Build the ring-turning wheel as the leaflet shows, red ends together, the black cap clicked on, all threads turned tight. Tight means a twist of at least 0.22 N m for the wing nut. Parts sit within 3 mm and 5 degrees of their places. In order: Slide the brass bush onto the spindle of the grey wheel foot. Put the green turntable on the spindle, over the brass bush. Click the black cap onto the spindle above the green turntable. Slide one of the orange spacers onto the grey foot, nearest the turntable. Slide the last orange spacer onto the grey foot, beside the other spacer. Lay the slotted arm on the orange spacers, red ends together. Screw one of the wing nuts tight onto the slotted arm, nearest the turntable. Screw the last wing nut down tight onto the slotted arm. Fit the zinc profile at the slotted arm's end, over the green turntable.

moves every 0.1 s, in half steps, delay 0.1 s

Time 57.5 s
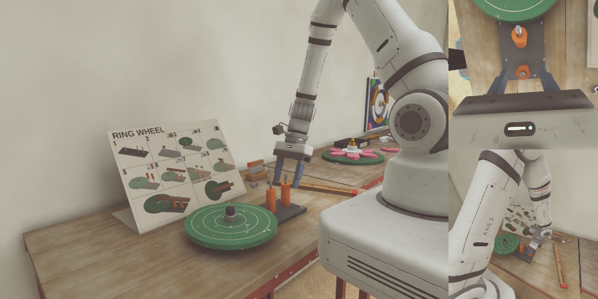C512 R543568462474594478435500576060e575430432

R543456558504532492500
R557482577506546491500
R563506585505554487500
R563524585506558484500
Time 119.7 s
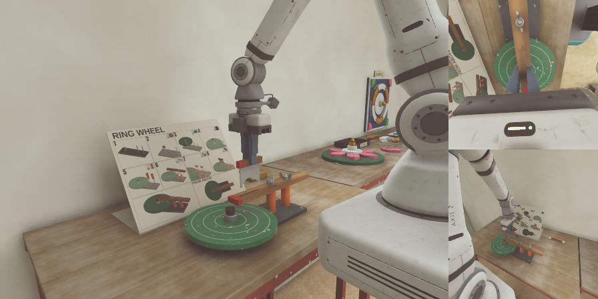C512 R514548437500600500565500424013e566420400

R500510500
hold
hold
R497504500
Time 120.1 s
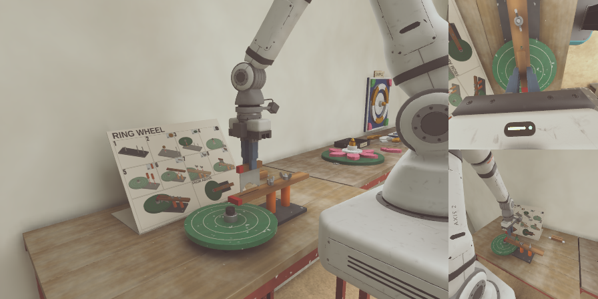C512 R514550437500600500565500424013e564421402

R494510499500498500500
R494512499
R498512501
R501510502
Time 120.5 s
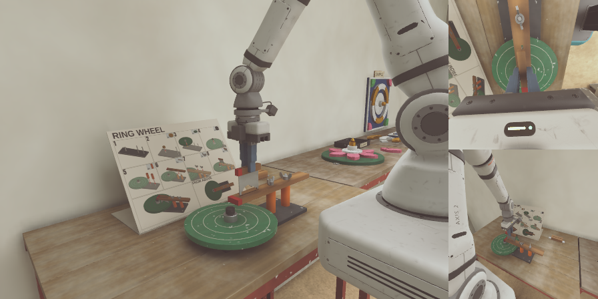C512 R513552437500600500566500425013e562422403

R500510500
R500506500
hold
hold
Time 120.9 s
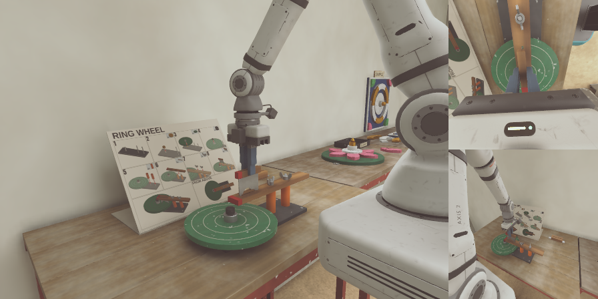C512 R513554437500600500566500425013e561422403

hold
hold
R500516500
R500534500
R500550500
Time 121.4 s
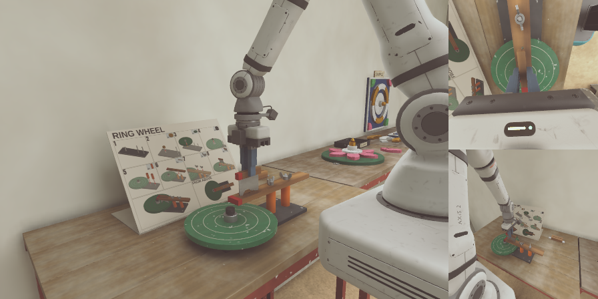C512 R513557437500600500566500425013e559423405

R500552500
R502542499
R500528500
R500512500
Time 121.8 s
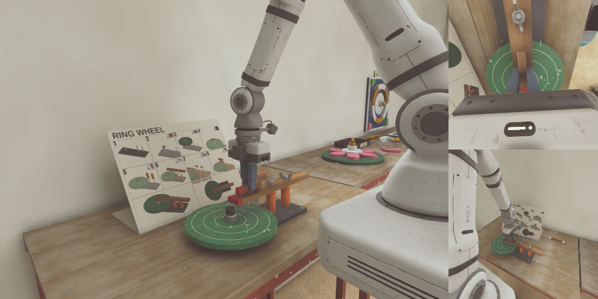C512 R513565437500600500566500425013e554427409

hold
hold
R500502500500500500527
hold
hold
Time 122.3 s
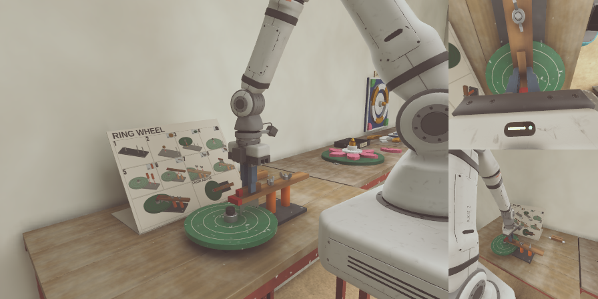C512 R513566437500600500566500425017e553427409

R500500500
hold
hold
R500490500
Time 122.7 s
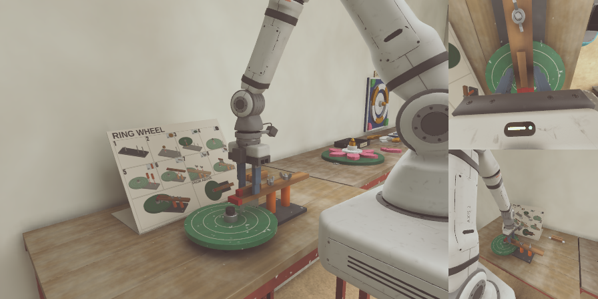C512 R513566437500600500566500425040e553427409

R500476500
R505452497
R511428492
R526418481
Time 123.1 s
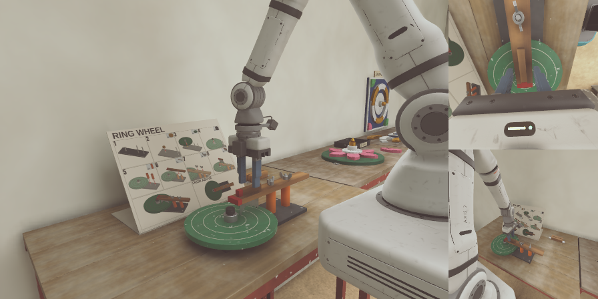C512 R514557436500600500566500425040e559423405

R542424470
R547442466
R537460473
R521478485499500498500
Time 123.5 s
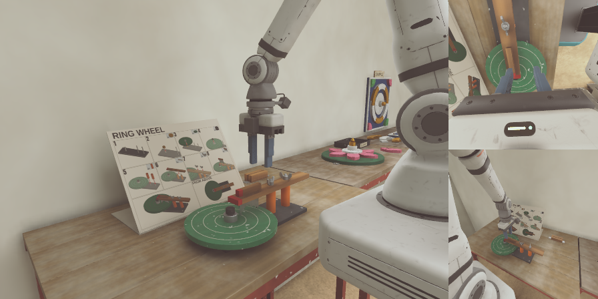C512 R522545430499600500566501425040e574417395

R508492494
hold
R500500500
hold
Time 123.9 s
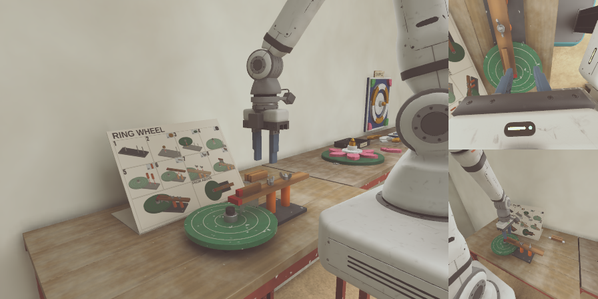C512 R523544430500600500566500425040e576417394

hold
hold
hold
hold
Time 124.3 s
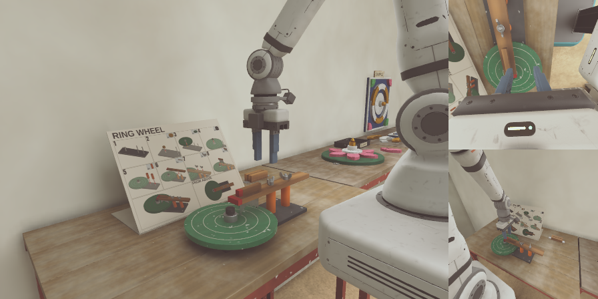C512 R523544429500600500566500425040e576417393

hold
hold
hold
hold
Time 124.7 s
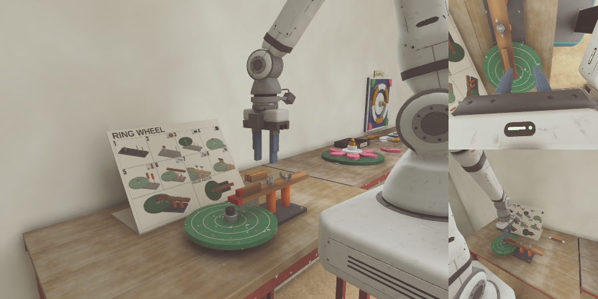C512 R523544429500600500566500425040e576417394

done
